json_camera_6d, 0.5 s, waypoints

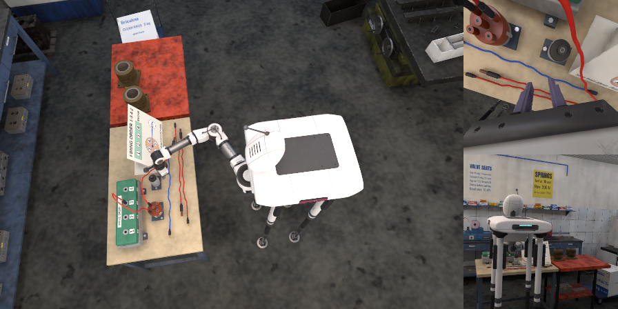R -442 132 1990, -8 52 85, -64 -68 36, 30. Base. Camera 2018, -3 -42 -91
{"arm": {"position": [-0.442, 0.132, 1.990], "rotation": [-0.764, 0.518, -0.385, -0.641, -0.679, 0.359], "gripper": 0.030}, "base": [0.000, 0.000, 0.000]}

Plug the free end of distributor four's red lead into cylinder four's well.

{"arm": {"position": [-0.428, 0.025, 2.068], "rotation": [-0.439, 0.897, -0.052, -0.876, -0.415, 0.248], "gripper": 0.030}, "base": [0.000, 0.000, 0.000]}
